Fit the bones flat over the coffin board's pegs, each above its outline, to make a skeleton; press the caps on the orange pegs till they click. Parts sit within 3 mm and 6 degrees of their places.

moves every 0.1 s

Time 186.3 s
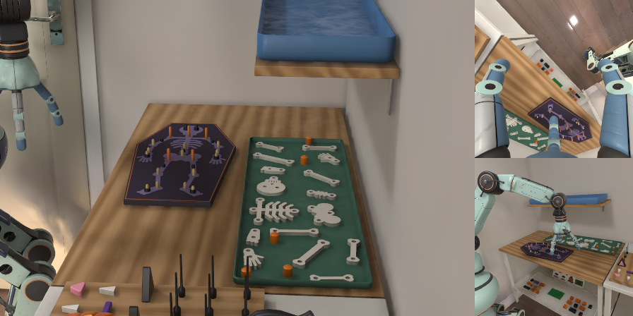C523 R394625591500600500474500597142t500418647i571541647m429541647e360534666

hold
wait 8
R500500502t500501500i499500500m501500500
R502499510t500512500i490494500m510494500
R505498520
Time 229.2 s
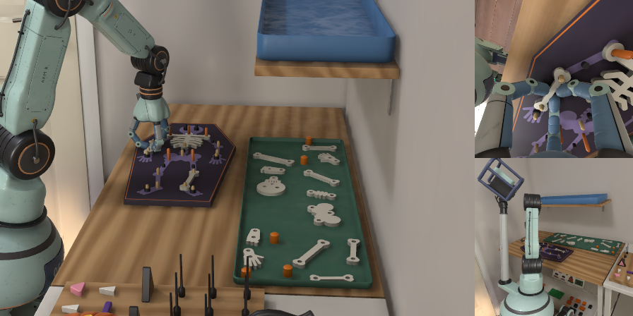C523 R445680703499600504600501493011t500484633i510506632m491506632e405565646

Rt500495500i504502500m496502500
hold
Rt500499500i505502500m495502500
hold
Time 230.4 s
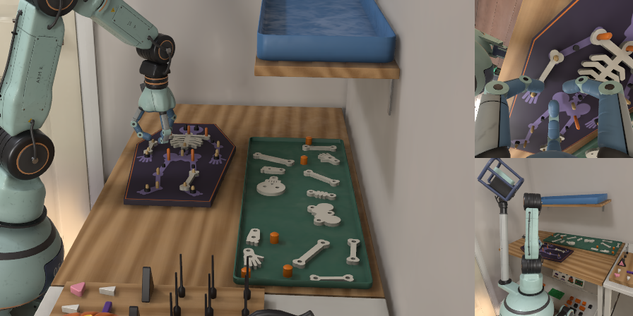C523 R451671698499600504600501499039t500471634i523513633m477513634e401563642

R540494466499490499500
R541499466499490499500
R542501464499490499500t500499500
R541504465499490499500
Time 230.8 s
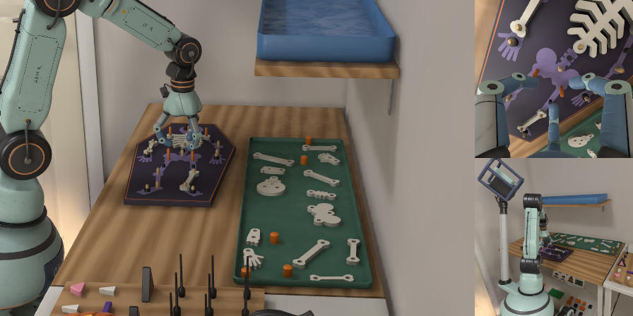C523 R469670683499600504599501514053t500466636i530517636m470517636e404564643

R542508465499490499500
R541512466499490499500
R541515466499490499500
R540514466499490499500
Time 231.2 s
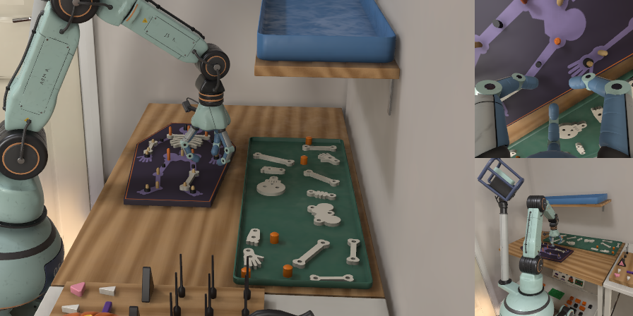C523 R487674668499600503596500529053t500465636i530517636m470517636e415569645

R541510465499489499500
R541506465499489499500
R542503465499490499500
R542501465499490499500
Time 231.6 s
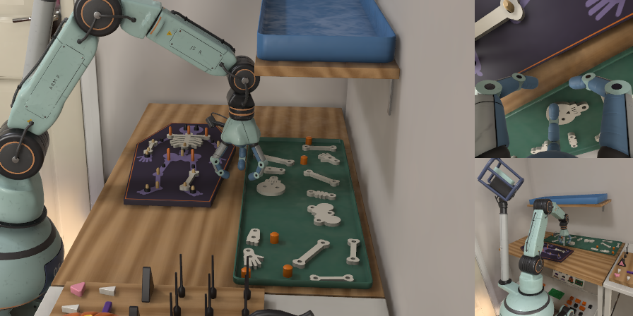C523 R505677653499600502590500544053t500465636i530517636m470517636e429576644

R541501465499490498500
R541501465499490498500
R541500466499490499500
R542500465499489499500
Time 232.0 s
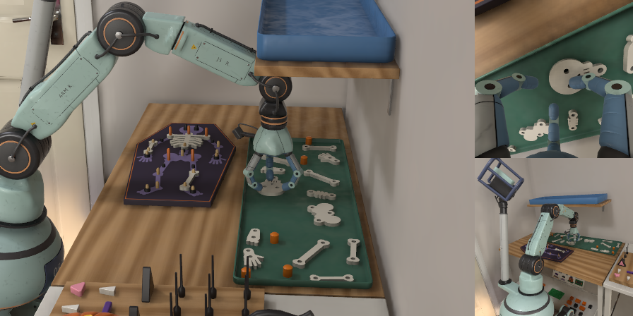C523 R524677637499600501582500557053t500465636i530517636m470517636e442587639

R541501465499489499500
R540501466499490499500
R540501467499491499500
R534500472500492499500
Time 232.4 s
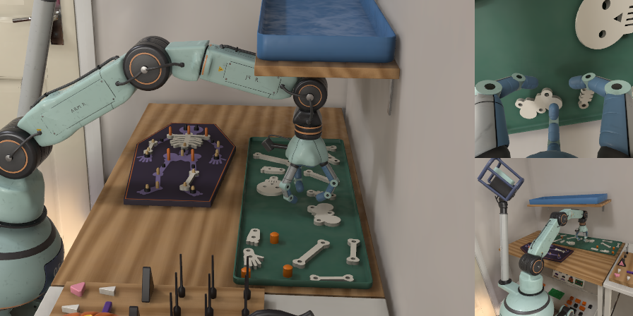C523 R542677622499600500572500569053t500465636i530517636m470517636e456605633

R524500480500494499500
R514500488499496499500
hold
R502500500
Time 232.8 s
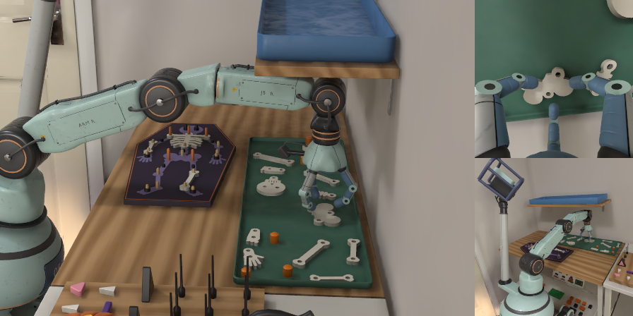C523 R549677616500600500567500574053t500465636i530517636m470517636e463618630

hold
hold
R499506503
R499513505
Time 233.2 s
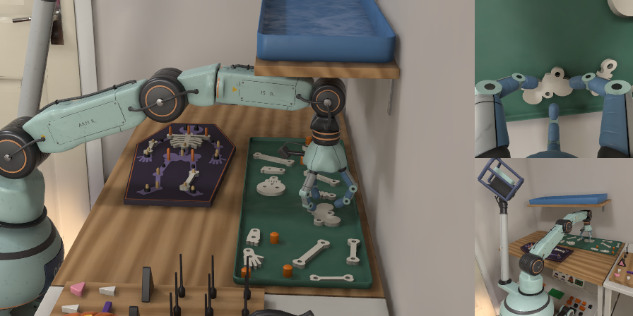C523 R549678617500600500567500574053t500465636i530517636m470517636e463618630

R500514503
R500512501
R500509500
R500507500
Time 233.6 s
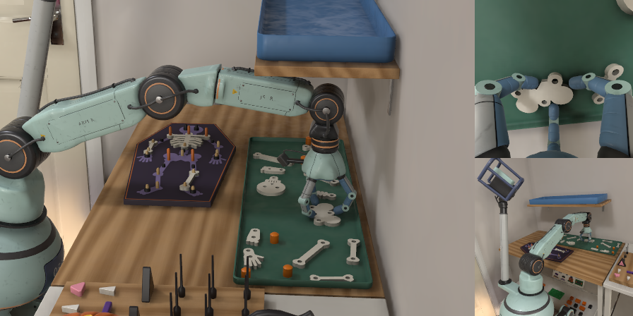C523 R549682618501600500567500574053t500465636i530517636m470517636e462617631

R500507500t500503499i496498497m504498497
Rt500506497
hold
Ri497498499m503498499
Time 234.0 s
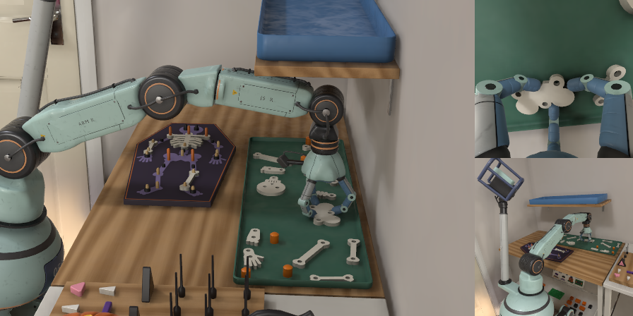C523 R548683618500600500567500574045t500470633i526515633m473515633e463617631

Rt500496502i495497500m501500500
hold
Rt500499501i499500499m502499499
Ri498500499m503499499
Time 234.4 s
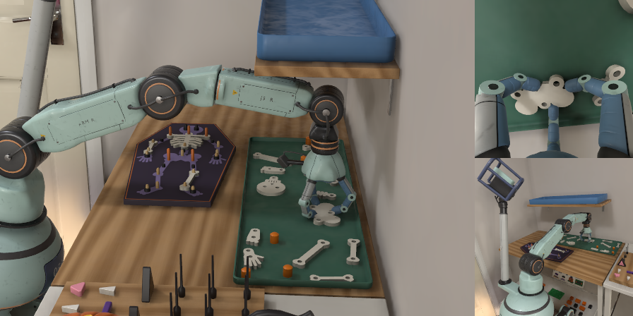C523 R549683618500600500567500574044t500469633i524513633m473515633e463617631

hold
Rt500500501
Ri498499499m503499499
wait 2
R500499500
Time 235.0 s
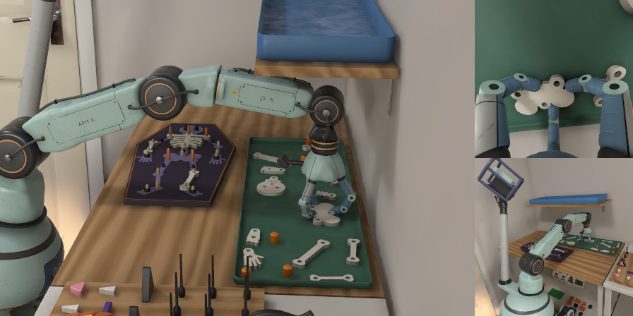C523 R548683618500600500567500574043t500469633i525514632m474515632e463617631

R499494501501499500500
R494489504501497500500
R488488510500494500500
R477492520500489500500
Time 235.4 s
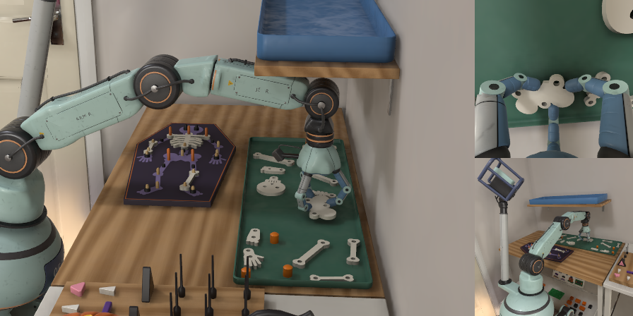C523 R545680621500600500562500579043t500469634i525513632m474514632e460611632

R465497528500484500500
R459497533500481500500
R458497534500481500500
R458498534500481501500
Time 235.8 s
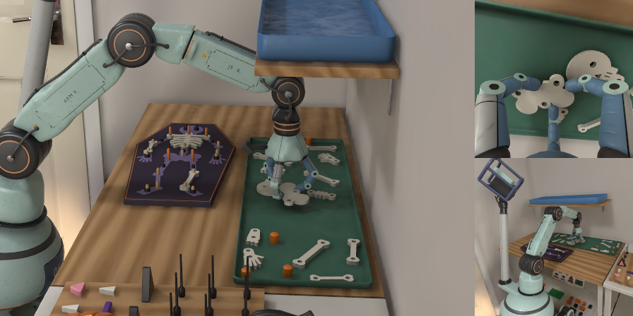C523 R527678635501600500537500593043t500469634i525513632m474514632e446590638

R458498534500480501500
R458498534500480501500
R458498534500481501500
R459498533500481501500
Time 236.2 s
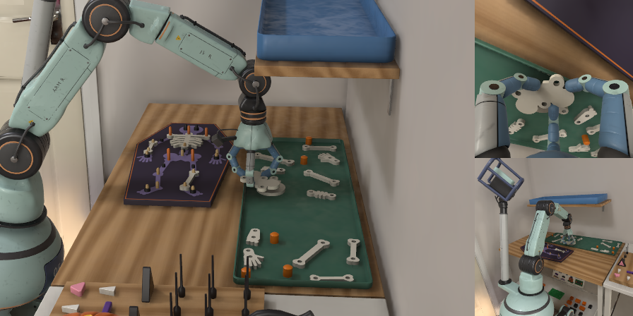C523 R508678650501600500508500600043t500469634i525513632m474514632e432578643

R458498534500480501500
R458494534500480501500
R459489533501481501500
R459486533501482501500
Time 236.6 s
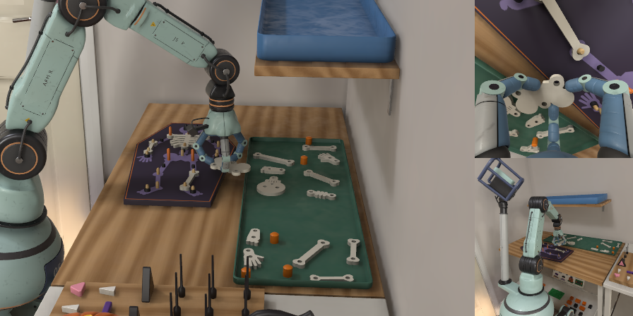C523 R492675663501600500482500598043t500469634i525513632m474514632e418570645

R460485533500482500500
R460488533500481501500
R459493534500480501500
R460497533500481501500
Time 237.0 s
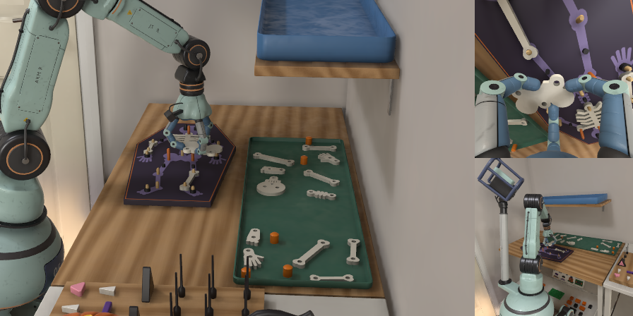C523 R471670679501600499451501587043t500469634i525513632m474514632e406565643

R463499530501483501500
R472502523501487501500
R482504516500491501500
R492503508
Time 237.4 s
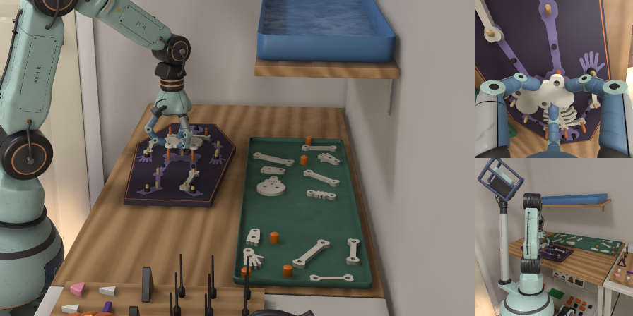C523 R460671688501600499436501577043t500469634i525513632m474514632e402564642

R498501502
R500500500501500500500
hold
R500500500
hold
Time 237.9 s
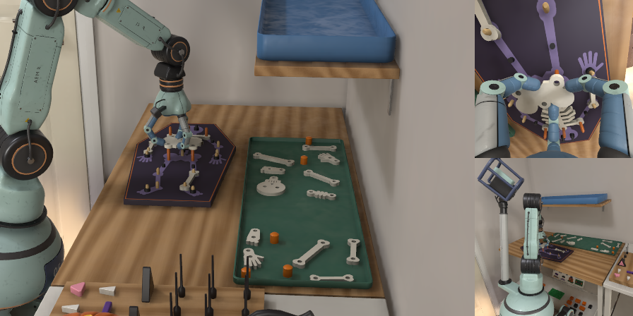C523 R460671688501600500436500577043t500469634i525513632m474514632e402564642

R500501500498501499500
R499502501497501497500
R499503501
R500503500499500499500
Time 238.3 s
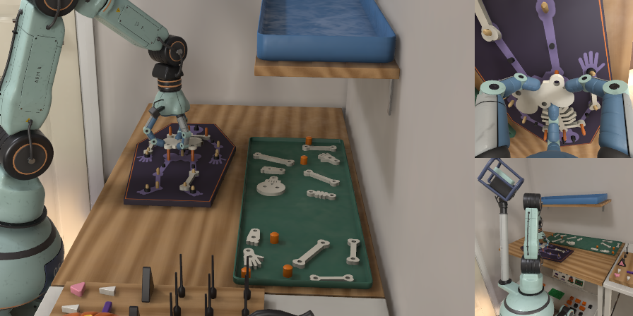C523 R460672689503600497437504577043t500469634i525513632m474514632e402564642

R500507500
R500510500
R500511500
R500512500
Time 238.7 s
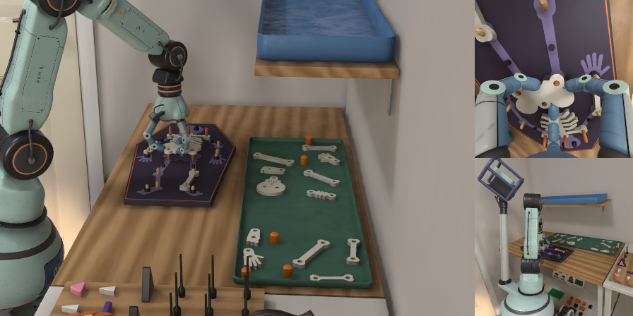C523 R460676689503600497437505577043t500469634i525513632m474514632e404564644

R500512500
R500511500
R500507500
hold
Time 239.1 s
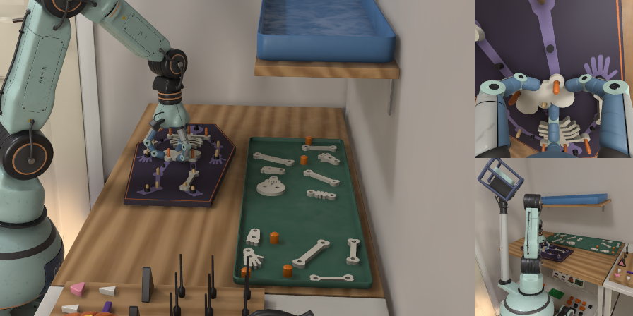C523 R460680689503600497437505577043t500469634i525513632m474514632e406565645

hold
Ri499500500m501500500
Ri499500500m501500500
Rt500498503i502501500m498501501
Rt500497504i503502500m497502502
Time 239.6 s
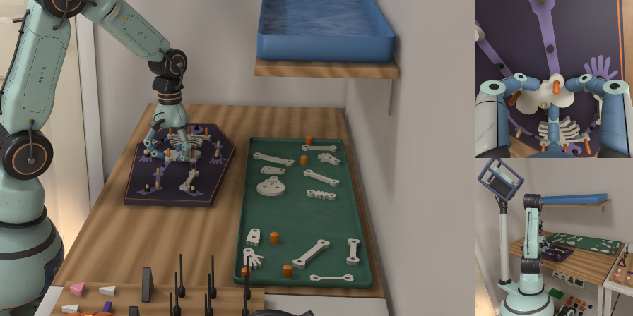C523 R460680689504600497437504577044t500468634i526513632m474514632e406565645

Rt500497503
Rt500499500i501501500
Rt500498500m498501502
Rm498501502
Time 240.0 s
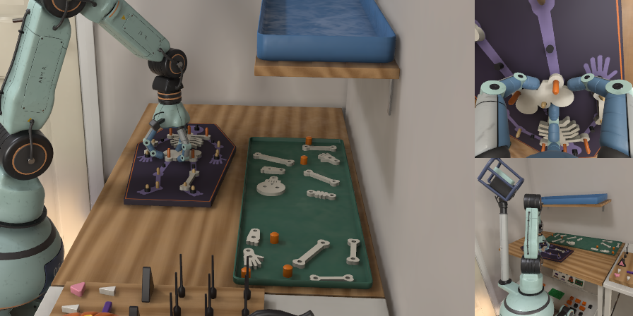C523 R460680689504600497437505577048t500467636i528515632m473515633e406565645

Rt500499499m497501502
Rt500500499
Rt500499500
Rt500501500
R500499500m497501502
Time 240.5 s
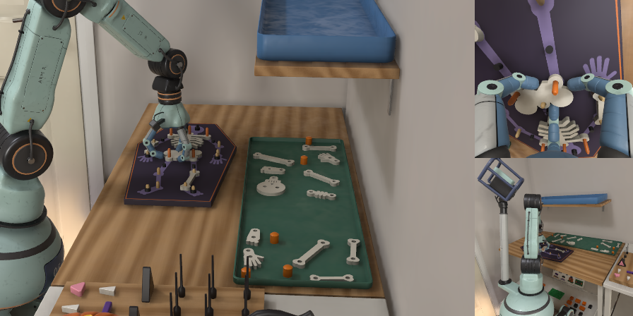C523 R460680689504600497437504577049t500466635i528515632m472516634e406565645

R500495500
R501488500
R500482500i502501503
R507481496500502500500t500504498i497499501m504498498
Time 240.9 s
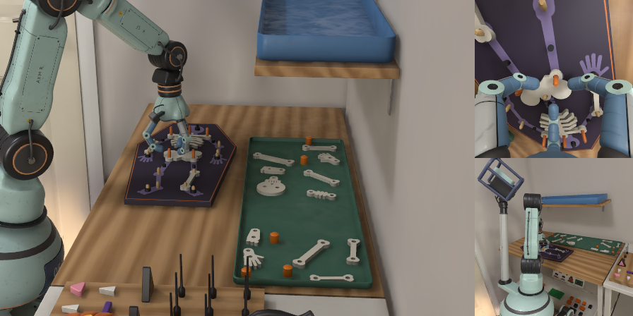C523 R460674688504600497437505578050t500467635i529515634m470517635e403564643

R520482489500506500500i496499500
R532488482501510500500m504498497
R540495477501513500500t500499499i500501499m501500499
R543502475500514500500t500501499i499499498m503499498
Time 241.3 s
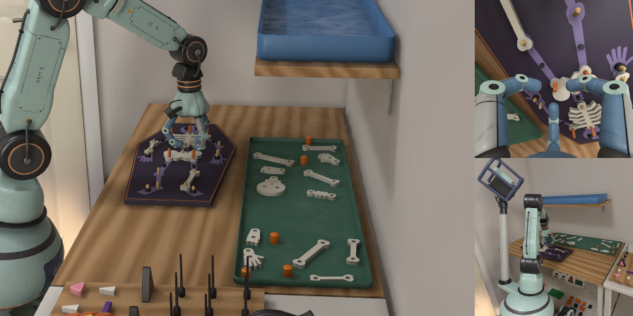C523 R475670680503600498450503587043t500470633i525515633m474515633e406565644

R545508475500514500500t500497501i499499499m501500500
R544512476501513500500t500499501i496498499m503498499
R544514476501513499500t500501500i500500501m500500501
R544513475500513499500
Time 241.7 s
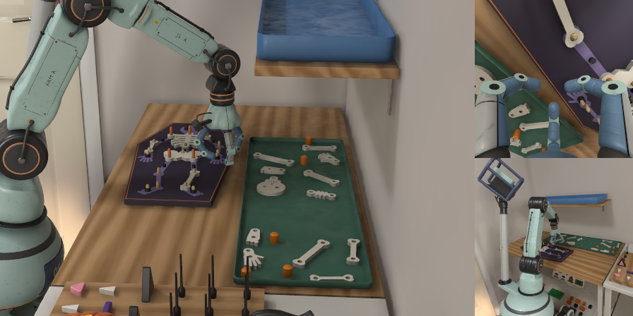C523 R495675670502600499469502595041t500470633i523513632m476514632e419571647

R544509475500514500500
R545506475500514500500
R545503475500514499500
R544501475500514499500
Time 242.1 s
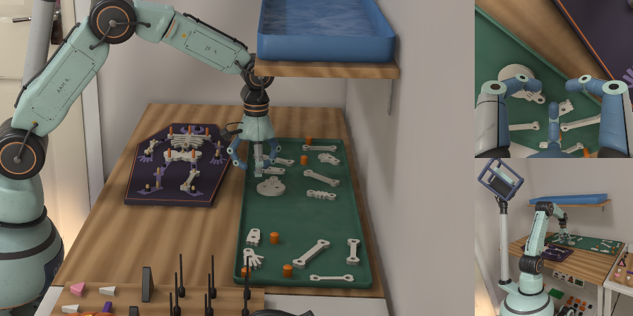C523 R512677660501600499488501599041t500471633i524514633m475514633e433579647

R544500475501514500500
R545500475501514500500
R546500474500514499500
R545501475500513499500
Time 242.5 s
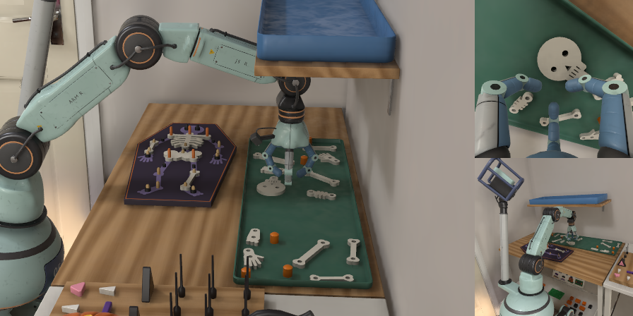C523 R535677648500600500512500599041t500471633i524514633m475514633e448593644

R542500477500513500500
R535500481500511500500
R526500486500508499500
R516500492500505499500
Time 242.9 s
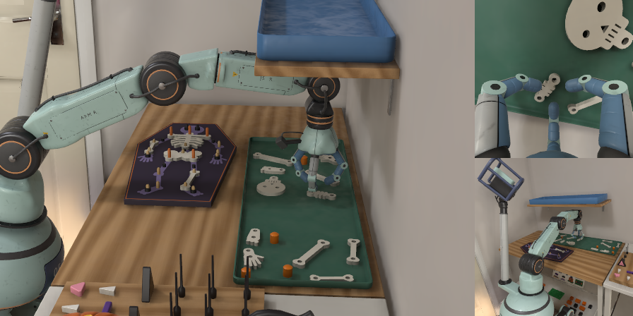C523 R548677640500600500526500597041t500471633i524514633m475514633e461612641

R507500497
hold
hold
R500506500
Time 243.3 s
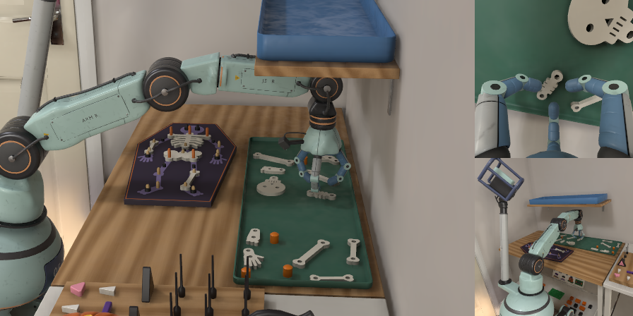C523 R549677640500600500527500596041t500471633i524514633m475514633e462616641

R500512501
R500514501
R500512500500500499500
R500509500
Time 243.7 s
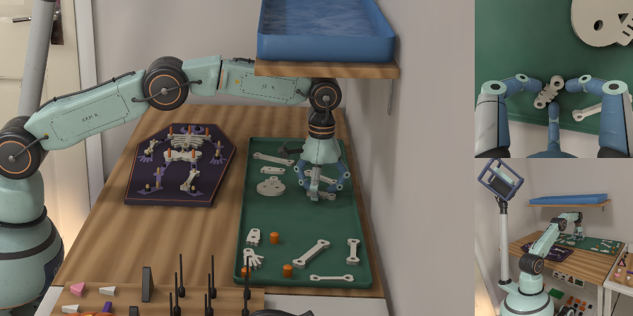C523 R549683640500600500527500596041t500471633i524514633m475514633e462615641

R500505500
R500503500
hold
Rt500505500i496498500m504498500
hold
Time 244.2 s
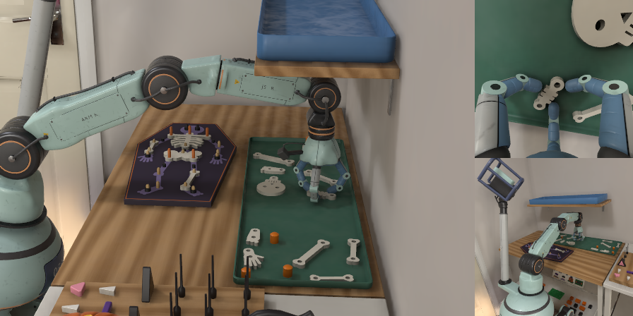C523 R549683640501600500527499596040t500472632i524514632m476514632e462615641

Ri496498500m504498500
Rt500503500i496498500m504498500
Ri496498501m504498501
Rt500497501m499500501
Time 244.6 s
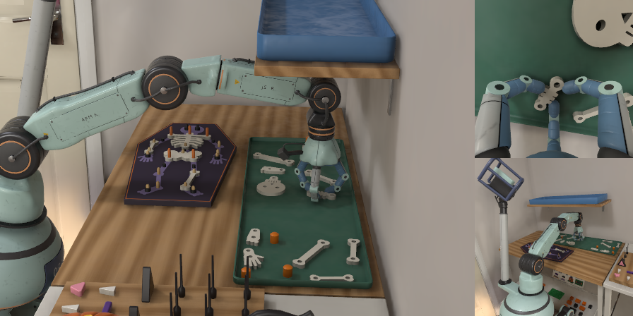C523 R549683640501600500527500596030t500476632i519511632m480512632e462615641

Rt500500499i499499499m501499499
hold
Rt500503499i499499499m502498499
hold
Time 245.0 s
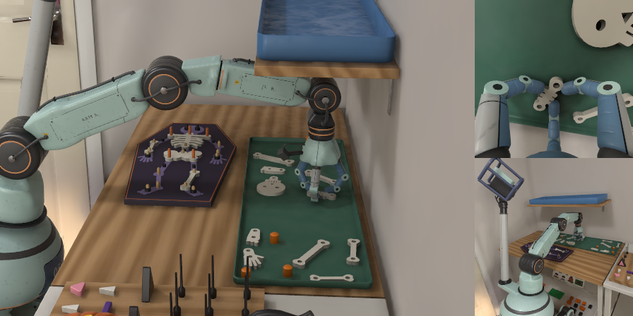C523 R549684640501600500527500596029t500476631i518511631m481511631e462615641

Rt500502500
hold
hold
R500497500
R499492501500501500500
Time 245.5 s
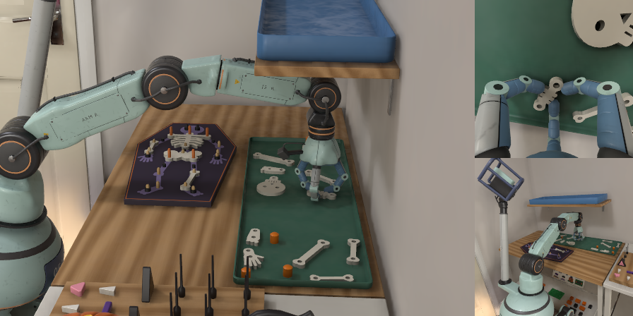C523 R549683640501600500527500596028t500476632i518511632m482511632e462615641

R494488505500503500500i500498500
R486488511500506500500
R474492520500512500500
R464496527500517501500
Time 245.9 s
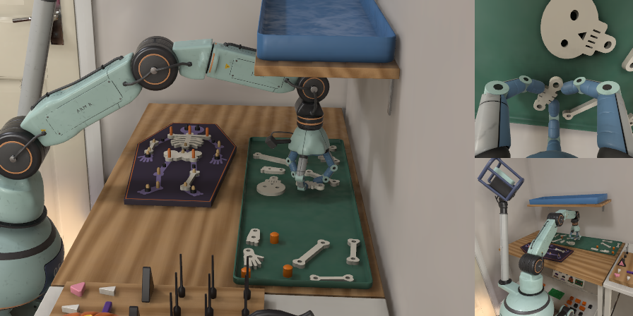C523 R541679646501600500540500592028t500476632i518510632m482511632e456604643

R457497532500519501500
R456498533500519500500
R456499533500520500500
R456498533500520501500
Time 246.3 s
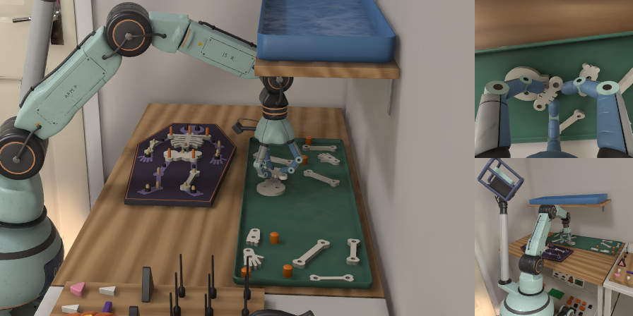C523 R521678661501600500565499576028t500476632i518510632m482511632e442587647

R456498533500520501500
R456497533501520501500
R457494532501520501500
R458490532500520501500
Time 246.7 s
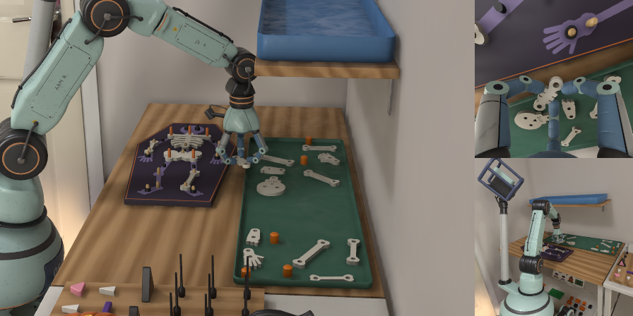C523 R501676675501600500585499552028t500476632i518510632m482511632e429576650

R458488532500519501500m499498500
R458487532501519501500
R458489532501520501500
R457493533500520501500
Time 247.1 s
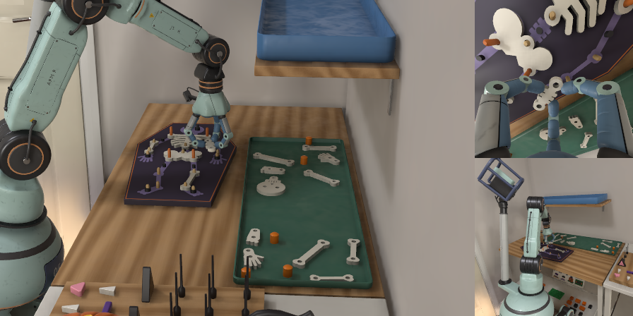C523 R482671689501600500597499524028t500476632i518510632m481510632e417570650

R459498532500519501500
R463503529501517501500
R474509520501512501500
R486513511500507501500
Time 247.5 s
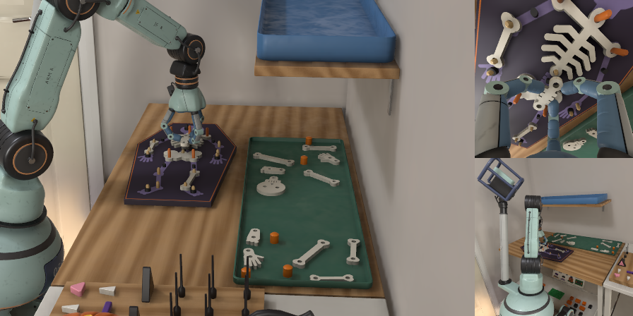C523 R468674700501600500600499503028t500476632i518510632m481510632e411567650

R495509505
R499503501
R500500500501500500500
hold
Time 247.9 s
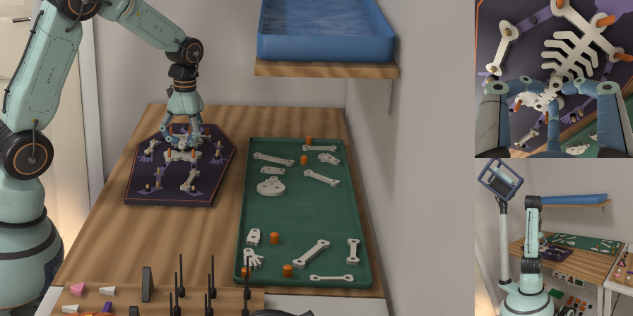C523 R467675700500600500600500501028t500476632i518510632m481510632e412568651

hold
R501501500
R502502501501499501500
R502503501
R500504500
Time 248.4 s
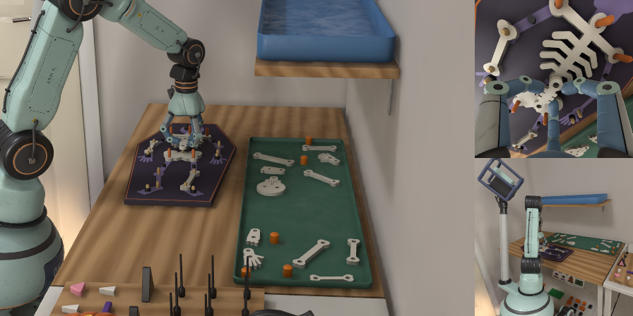C523 R468676701499600501600501502028t500476632i518510632m481510632e413568651

R500506500
R500507500
R500505500
hold
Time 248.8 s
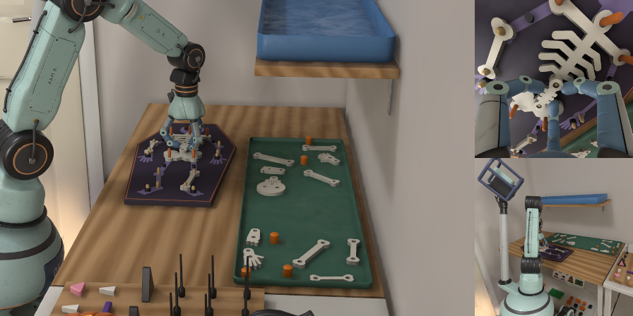C523 R468678701499600501600501502028t500476632i518510632m481510632e414568652

hold
Rm500499500
Rt500501500i500499500
Rt500499500i501501500m499501500
Rt500497500i503502500m497502500
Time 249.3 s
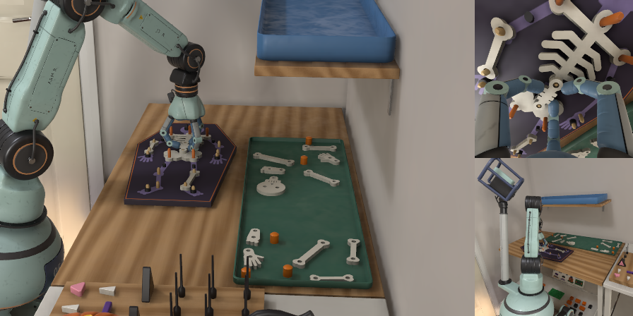C523 R468678701500600501600500502030t500475633i518511632m481511632e414568652

hold
Rm498501500
Rt500501500i502501500m498501500
Rt500501500i502501500
hold
R500496500
